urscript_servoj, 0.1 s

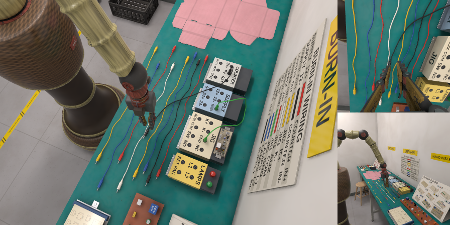R joints 27 37 42 76 -17 20 81, 561 -300 85, 5 -14 -99, 100 -3 5, 19. Torso joints 407. Base. Camera 711 -587 895, -8 38 -92, 99 11 -5
servoj([0.4709, 0.6410, 0.7393, 1.3232, -0.3004, 0.3432, 1.4148])
rq_move(218)
set_torso([0.407])
set_base([0.000, 0.000, 0.0000])

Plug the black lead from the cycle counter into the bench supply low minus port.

servoj([0.5133, 0.7156, 0.6910, 1.2776, -0.0997, 0.4314, 1.4455])
set_base([0.000, 0.000, 0.0002])
